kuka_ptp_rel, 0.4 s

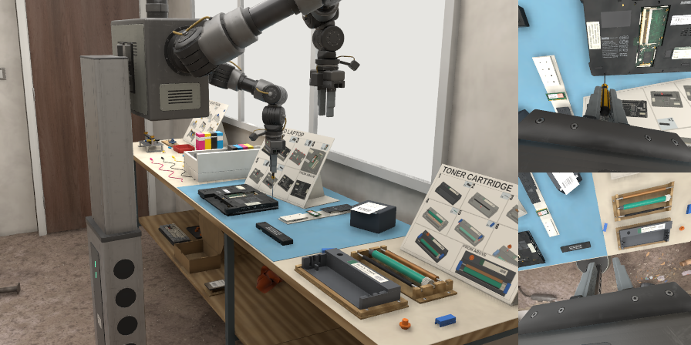R joints 128 40 -123 123 -69 20 -12, 449 -290 1242, 0 0 -100, -1 -100 0, 30. L joints 74 22 -98 73 -73 -10 122, 561 201 955, 0 0 -100, 32 95 0, 14. Torso joints 931. Base. Camera -498 -1609 1457, 47 85 -24, 88 -48 0

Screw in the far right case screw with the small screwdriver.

R: PTP_REL {A1 -0.05, A2 -0.14, A3 0.02, A4 -0.11, A5 0.01, A6 0.04, A7 0.02}
L: PTP_REL {A1 4.21, A2 -0.77, A3 -9.36, A4 2.17, A5 6.05, A6 5.05, A7 -42.16}
L: GRIP(0.0)
